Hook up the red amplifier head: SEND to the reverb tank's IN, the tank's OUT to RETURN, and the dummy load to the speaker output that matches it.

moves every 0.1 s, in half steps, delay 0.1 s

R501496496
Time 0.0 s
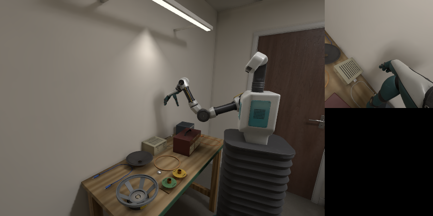C512 R521559566500600500407500538096t515488623i521606624m504606625r487607622l472604602e581573529

B498504503
B492512511
B485522520
B481527524
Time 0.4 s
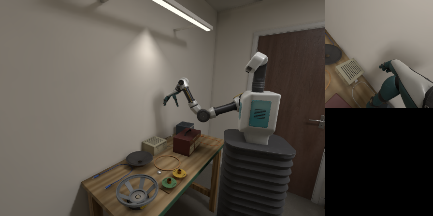C512 R519560562500600499407500536096t515488623i521606624m504606625r487607622l472604602e581573527

B482526522
B487518515
B494510509
B494510510
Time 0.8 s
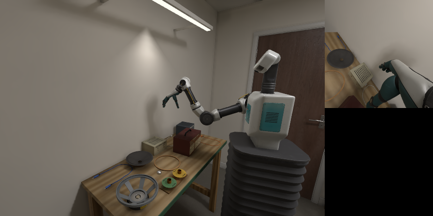C512 R518558539500600501405500531096t515488623i521606624m504606625r487607622l472604602e581573511

B489519518
B483527525
B483528524
B487522518
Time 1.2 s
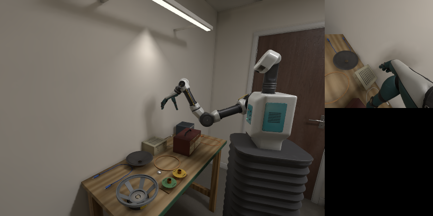C512 R515560528500600499403501526096t515488623i521606624m504606625r487607622l472604602e580573501

B494512509
B495511509
B491519516
B486528525
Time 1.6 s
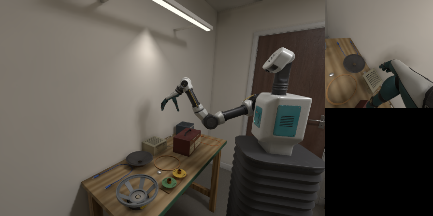C512 R515559515500600500403500523096t515488623i521606624m504606625r487607622l472604602e581573491

B486530526
R509486465 B489524520
B494512509
hold
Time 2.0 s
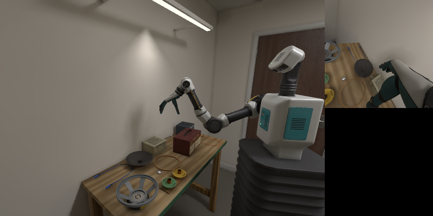C512 R514558490500600501401500516096t515488623i521606624m504606625r487607622l472604602e580573472

hold
hold
hold
hold
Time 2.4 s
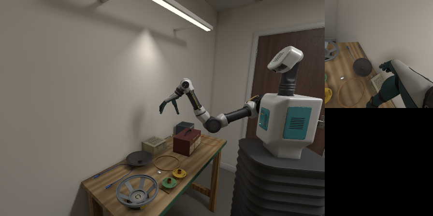C512 R513560497500600499401500517096t515488623i521606624m504606625r487607622l472604602e581573474

hold
hold
hold
hold
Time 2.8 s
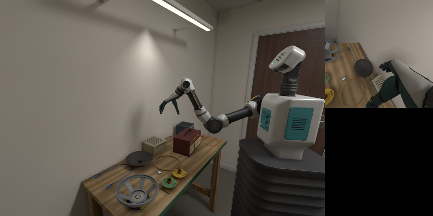C512 R514559494500600500401500516096t515488623i521606624m504606625r487607622l472604602e581573473

R499502508
R496522532503506499500
R494544563503512497500
R495560587504516495500
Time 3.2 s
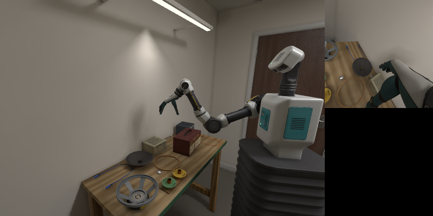C512 R513563499501600501402501519096t515488623i521606624m504606625r487607622l472604602e581574475

R501558593503514497500
R509558595503514497500
R518554594504512495500
R525550592502510494500
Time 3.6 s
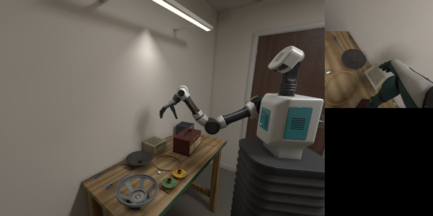C512 R514575519504600502404503529096t515488623i521606624m504606625r487607622l472604602e585580488

R534546591498510493500
R544540592494508492500
R550534592493504489500
R554534593491504489500
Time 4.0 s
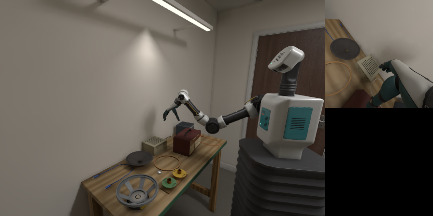C512 R521585538510599499406510534096t515488623i521606624m504606625r487607622l472604602e592585503

R556534592490506486500
R559536591490508486500
R558532586492510487500
R563532585492512487500
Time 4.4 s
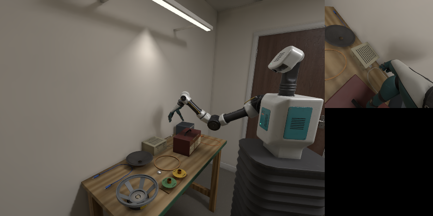C512 R533593557519598492409521537096t515488623i521606624m504606625r487607622l472604602e602585520

R565530584492514487500
R572528582492514485500
R574526577494514486500
R571520567494514486500
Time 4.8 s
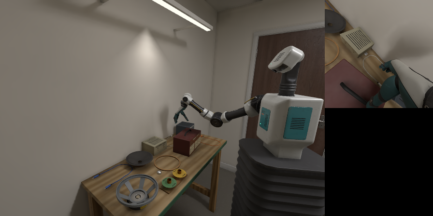C512 R547599574528595483416532543096t515488623i521606624m504606625r487607622l472604602e612583532

R564516556496512486500
R554508543497508489500
R543504529499506491500
R527500515
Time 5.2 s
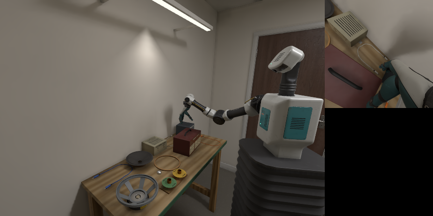C512 R559603585534591478423541548096t515488623i521606624m504606625r487607622l472604602e620580540

R511498504499502497500
hold
hold
hold
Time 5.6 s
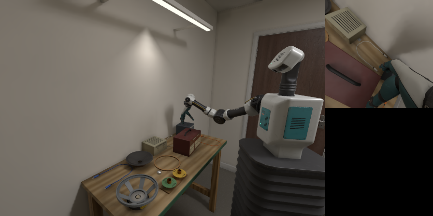C512 R561603586536590477424543549096t515488623i521606624m504606625r487607622l472604602e621579541

hold
hold
R504494495
R504492493
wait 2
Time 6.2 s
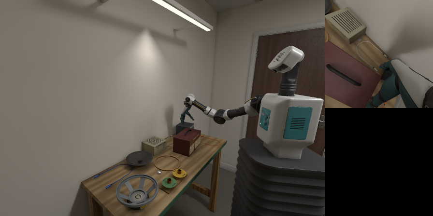C512 R561603586536590477424543549096t515488623i521606624m504606625r487607622l472604602e622579541

hold
R503538499
R504576499501500503500
R508588496
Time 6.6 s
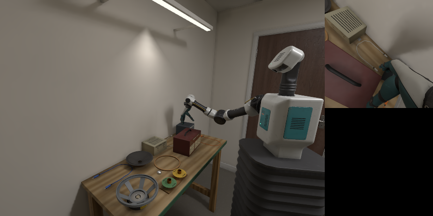C512 R562608586536590477424543549096t515488623i521606624m504606625r487607622l472604602e622580541

R510562495
R514540490
R517522487
R521508486
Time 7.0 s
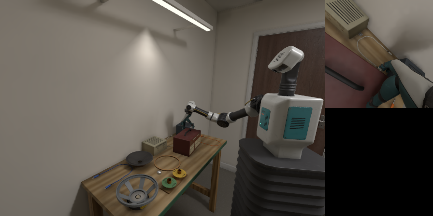C512 R563621585535591477424542549096t515488623i521606624m504606625r487607622l472604602e628586540

R525500483500502500500
R528498484500504500500
R532498485501508498500
R538498485499512497500i500494502m500494501
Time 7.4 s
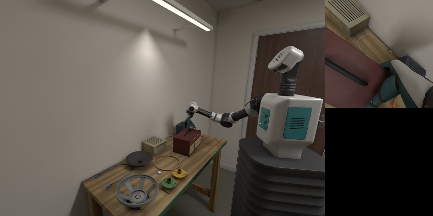C512 R567621583534591477424540551096t515488623i521612622m504612624r488611620l472604602e636587542

R545498485497516497500i499491504m500491502r500494502
R551498485497520495500i499487505m499488503r499490503
R556500482497522495500i498484506m499484504r499487505l500496502
R559500479498522493500i497481508m498480505r498484506l500496503
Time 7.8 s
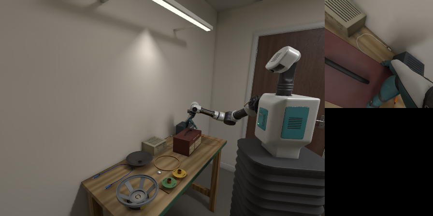C512 R569621581530592475428539557096t515488623i524617619m506618622r489618617l471607600e646585547

R562500478498522493500i496478508m497477505r498481506l501496502
R560500477498524493500i495475509m497475505r497479507l501498501
R558504477496522492500i495472509m497473504r497477506l501498501
R544510487495518490500i495472509m497473504r497476506
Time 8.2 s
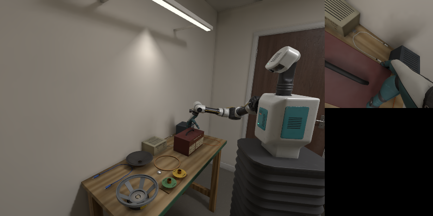C512 R574620580525593473434537565096t515488623i524615620m506616623r489615618l471603603e658576552

R530514499i495472508m496472504r497476506l502499501
R519512506i495473507m496473503r496477505
R515498507i495474506m497474502r497478505
R513472504m498476501l501501499
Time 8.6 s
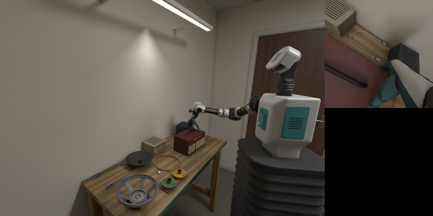C512 R575621582526592471437539567096t515488623i521604625m504606626r487605622l472602603e657577552

R511444499r499486502l500502499
R508422496i498486503m500485500r499490501
R506416494i499489502m500489500r500494500
R501442496i502510498m501507500r501509498
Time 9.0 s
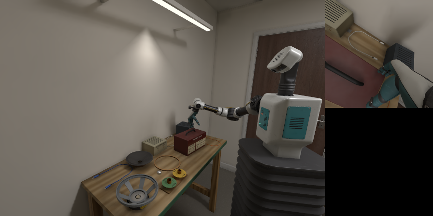C512 R576611582527591469439541568084t515488623i518586629m502587626r486590625l472604602e652577551

Ri503518496m501517499r501513498
Ri503516496m501516499r501511498
R499500504i501509498m501510499r501508498
hold
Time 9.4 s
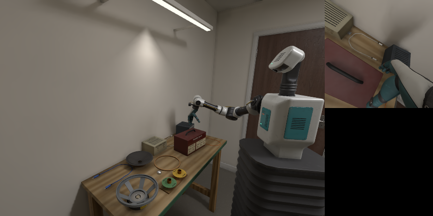C512 R576606583528591469440542568096t515488623i521603625m503604626r487603622l472604602e650576552

Ri500501500
Rr500501500
Rm500499500
Ri499501500m500482499r500491502l500499501
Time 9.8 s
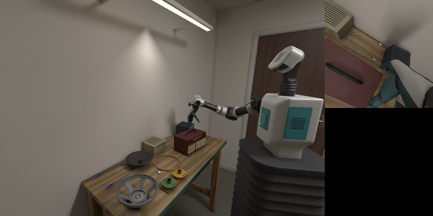C512 R576606583528591469440542568096t515488623i521605624m504606626r487607621l472604602e649576552

Ri496500500m500456487r500467497l501480507
Ri495500500m501445463r501441474l505449498
Rm502462455r502447449l507439471
R501496496i498500500m501484470r499471455l504461452
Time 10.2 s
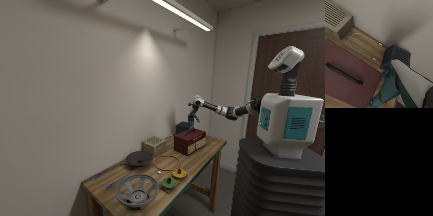C512 R576606583528591469440542568075t515488623i517605624m505551599r491555606l476563606e649576552

Rl501488464
Rm501498493r501500491l500501484
hold
R505490504496492499500t500515501i500489501r501501497l501501497
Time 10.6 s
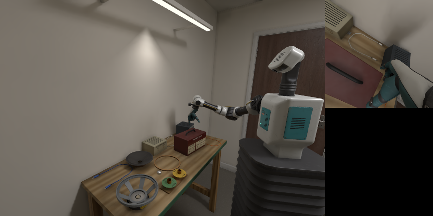C512 R576606583528591469440542568072t515488623i515605624m506543576r490540568l478539562e649576552

R516476516492480499500t500516500m500500499
R524472523488470498500t500513498i500487499r500500499
R530478518489466496500t500509492i500487488
R530490510489464494500t500512485i500486483
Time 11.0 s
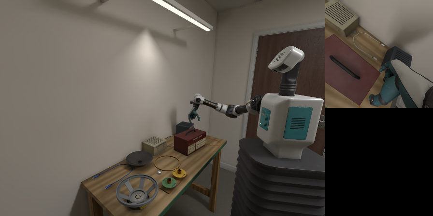C512 R579603586534589468431546556047t515505622i515590624m506543574r490540566l479539559e650571554

R531494508489464494500t501510486i501490486
R532498506490464497500t501511491i501490494
R530500505490464497500t500505496i500497498
R530500504492464498500t501513496i502489496m500500498r500501498l500500499
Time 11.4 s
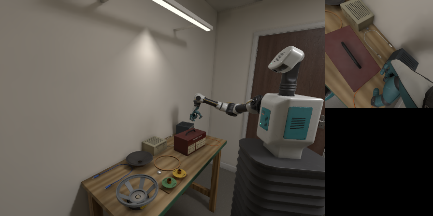C512 R586602588544585472421552533025t516519608i516574608m506543574r490540566l479539559e651568555

R528500503492466499500t500503499i500496500m500501500r500501500l500499500
R528500505494464500500i500498501m500500501
R528500505491464501500t500498501r500500501l500500501
R528498503491464501500t501502499i501495498m500500499r500500499l500501500
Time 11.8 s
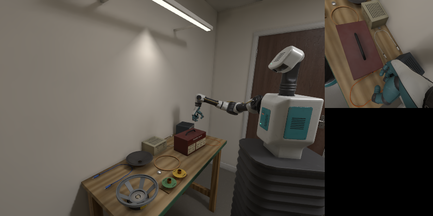C512 R592603590551584479416553510018t516524606i517569607m506544574r490541566l479539559e653565556

R528496503491464501500t501511497i502488495m500500497r500500497l500501498
R530496504491466503500t500500501i500501501m500500501r500499500l501500500
R532492504491466503500m500500502
R528492503491472501500t500495502r500500502l500500501
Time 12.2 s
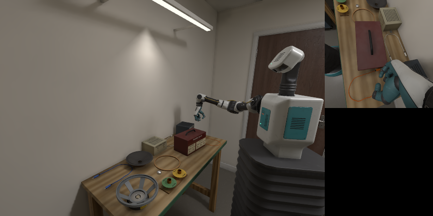C512 R597603592554583486416552485011t517528606i518565606m506543574r490540565l479539559e654563557

Rt500498500
hold
hold
hold
hold
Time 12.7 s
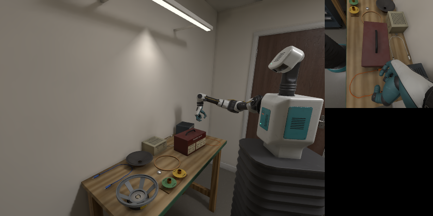C512 R600602592555583489418551475016t517525606i517569608m506544575r490540566l478539559e655561557

B499499503
B497496510
B494492522
B491487534
B487482546
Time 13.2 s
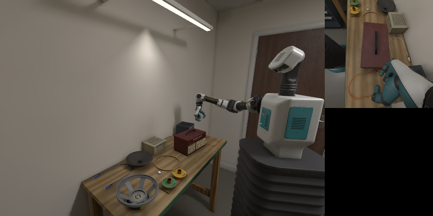C512 R597602592555583490418551473016t517525606i517569608m506544575r490540566l478539559e653562558

B485478556
B483474565
B481472572
B480469578
